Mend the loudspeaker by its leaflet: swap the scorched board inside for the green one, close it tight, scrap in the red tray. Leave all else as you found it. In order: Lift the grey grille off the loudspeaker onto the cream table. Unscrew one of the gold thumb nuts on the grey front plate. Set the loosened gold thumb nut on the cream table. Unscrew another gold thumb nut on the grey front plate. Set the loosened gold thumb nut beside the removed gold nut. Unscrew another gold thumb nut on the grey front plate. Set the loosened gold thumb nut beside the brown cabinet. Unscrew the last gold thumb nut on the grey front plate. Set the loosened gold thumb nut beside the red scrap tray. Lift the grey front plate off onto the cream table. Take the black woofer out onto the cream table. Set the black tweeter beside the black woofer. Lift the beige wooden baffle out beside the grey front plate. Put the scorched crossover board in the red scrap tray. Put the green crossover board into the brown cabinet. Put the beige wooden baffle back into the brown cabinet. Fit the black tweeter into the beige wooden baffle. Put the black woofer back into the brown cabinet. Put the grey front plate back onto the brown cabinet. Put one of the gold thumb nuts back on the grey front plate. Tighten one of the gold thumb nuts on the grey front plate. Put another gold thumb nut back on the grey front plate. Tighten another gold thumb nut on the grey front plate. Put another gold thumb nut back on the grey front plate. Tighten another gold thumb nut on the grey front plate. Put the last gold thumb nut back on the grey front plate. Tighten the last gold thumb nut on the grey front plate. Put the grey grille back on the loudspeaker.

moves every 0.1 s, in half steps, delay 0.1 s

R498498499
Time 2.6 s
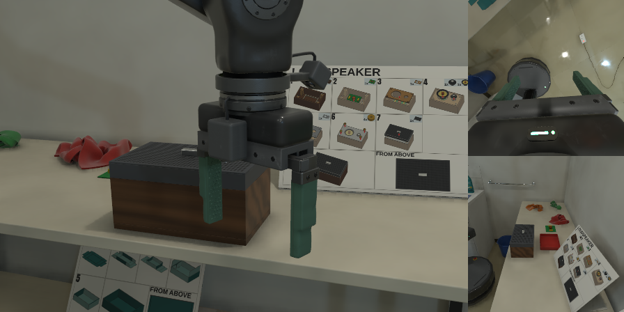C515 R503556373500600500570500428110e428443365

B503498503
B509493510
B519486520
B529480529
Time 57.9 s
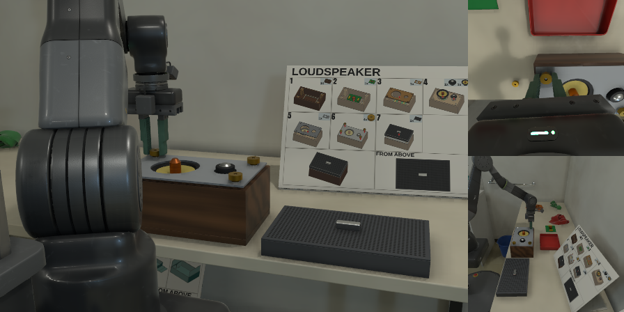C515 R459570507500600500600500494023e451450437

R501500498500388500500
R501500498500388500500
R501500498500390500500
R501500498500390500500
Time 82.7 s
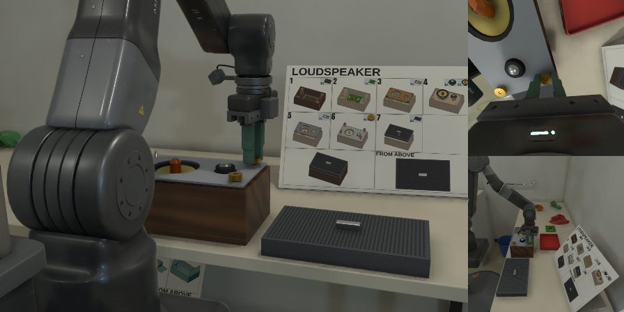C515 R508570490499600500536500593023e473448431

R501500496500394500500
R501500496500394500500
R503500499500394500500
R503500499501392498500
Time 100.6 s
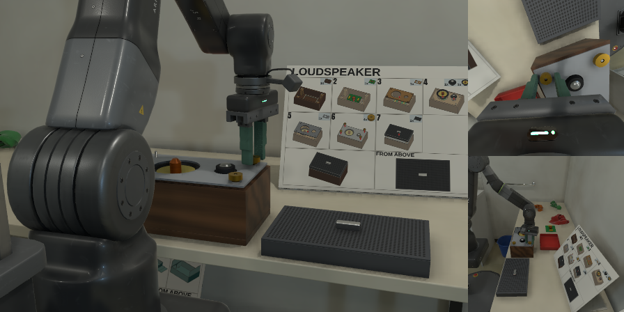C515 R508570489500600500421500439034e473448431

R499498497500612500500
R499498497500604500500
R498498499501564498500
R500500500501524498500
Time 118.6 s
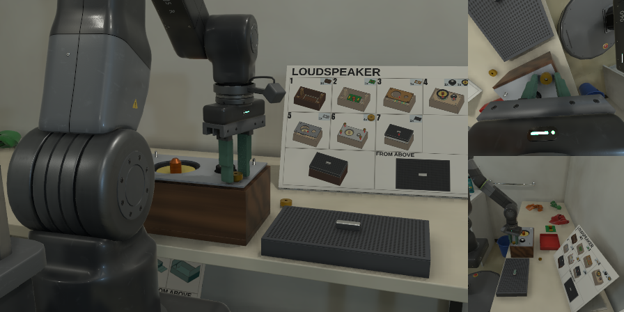C515 R499570464500600500416500446034e467441413

R498498499500610500500
R501500498500604500500
R500500500500566500500
R500500500500524500500
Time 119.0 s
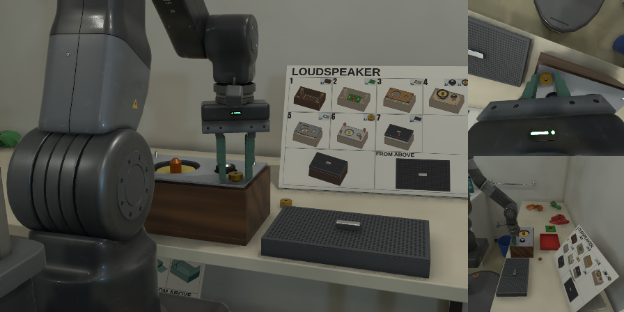C515 R499570464500600500400500503034e467441413

hold
R499500497500500500466
R499498497
hold
hold
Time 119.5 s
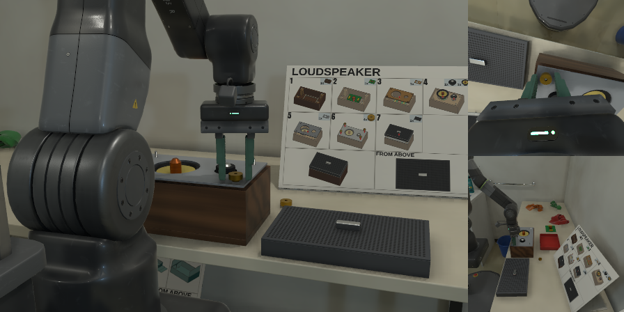C515 R499570464500600500400500504032e467441413

R500500500
hold
hold
hold
R500500500500454500500
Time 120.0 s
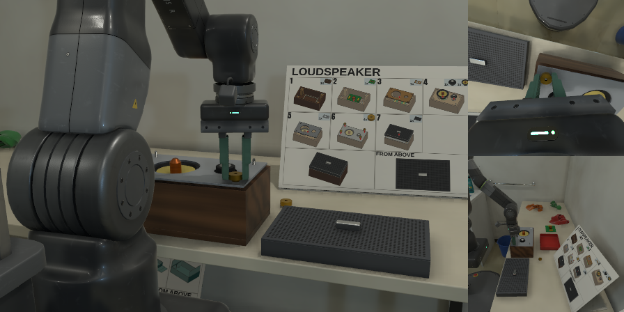C515 R499570464500600500400500500023e467441413

R500500500500408500500
R500500500500390500500
R500500500500390500500
R500500500500390500500
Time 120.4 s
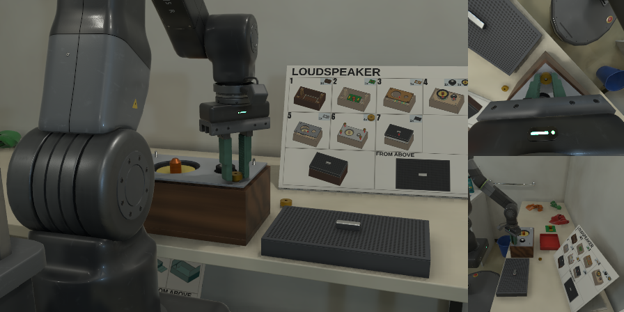C515 R499570464500600499424500435022e467441413

R500500500500388500500
R500500500502388501500
R500500500502390501500
R500500500500390500500
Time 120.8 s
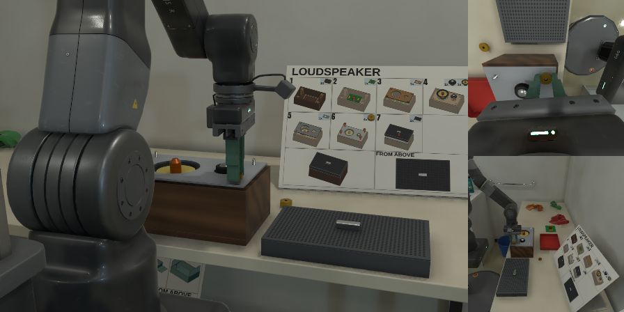C515 R499570464500600500495500400022e467441413

R500500500500388500500
R500500500500388500500
R500500500500390500500
R500500500500390500500
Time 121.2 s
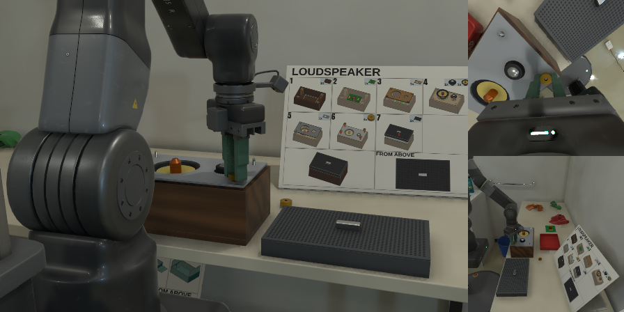C515 R499570464500600500577500436022e467441413

R500500500500388500500
R500500500500388500500
R500500500500390500500
R500500500500390500500
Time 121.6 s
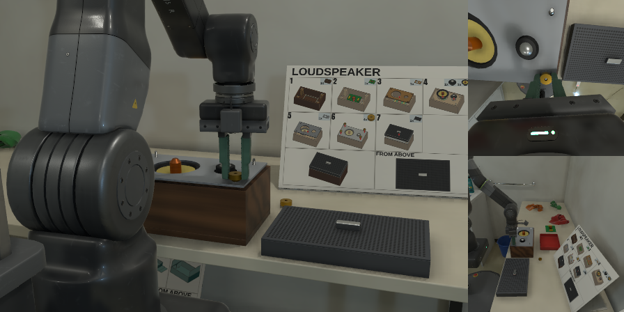C515 R499570464500600500599500513022e467441413

R500500500502388501500
R500500500502388501500
R500500500500390500500
R500500500500390500500
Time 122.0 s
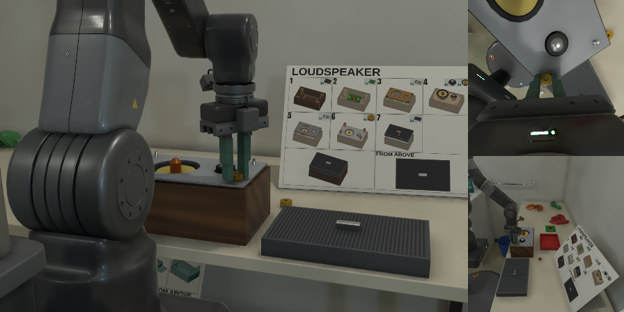C515 R499570464500600500566500575022e467441413

R500502500500390500500
R500502500500388500500
R500502500500388500500
R500502500500390500500
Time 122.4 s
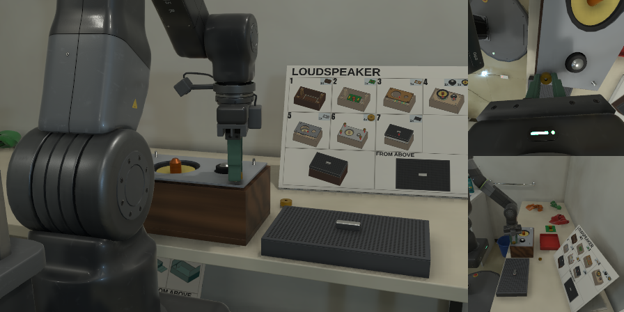C515 R499569464500600500489500599022e467441413

R500502500500390500500
R500502500500388500500
R500502500500396500515
R500502500500434500512
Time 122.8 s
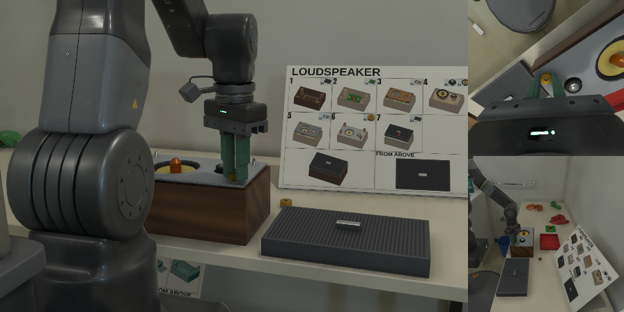C515 R499569464500600500421500562022e467441413

hold
hold
hold
hold
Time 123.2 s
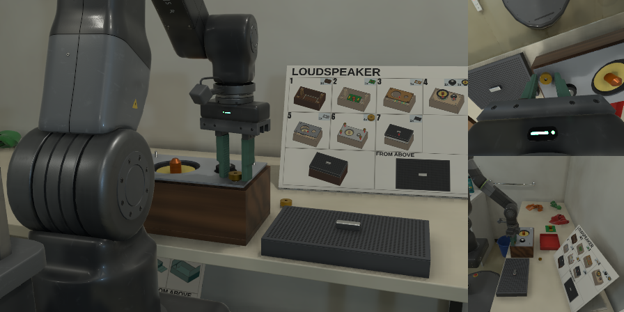C515 R499570464500600500415500553034e467441413

R499498497500508500500
R499498497500546500500
R501500498500586500500
R500500500500606500500
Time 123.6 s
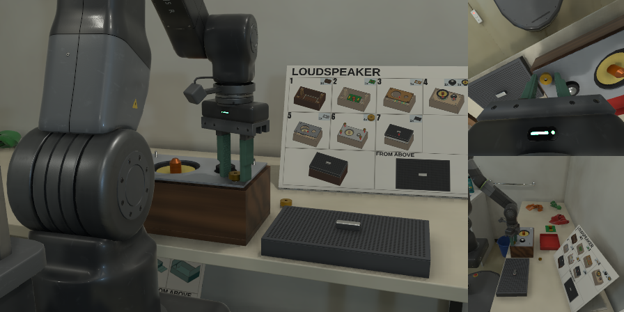C515 R499570464500600500445500583034e467441413

R500500500500610500500
R498498499500612500500
R499498497500612500500
R501500498500610500500
